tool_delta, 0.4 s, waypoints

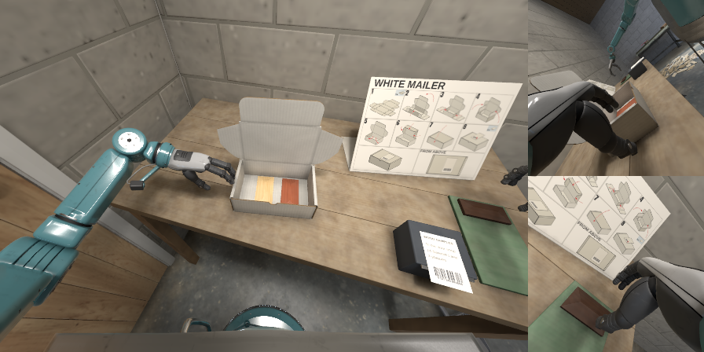R 655 408 267, 1 100 3, 28 -3 96, 67, tips 15 6 125, 21 87 126, 4 87 126. L -130 430 317, 47 88 -1, -88 47 2, 72, tips 15 -3 125, 21 -90 126, 4 -90 126. Base. Head 0 52. Camera 520, 0 78 62, 100 0 0

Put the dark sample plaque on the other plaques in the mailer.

R497499546500499502501t500500500i500499500m500500500 L500500500500500500499t500499500i500500500m500500500 B500500500 E501500
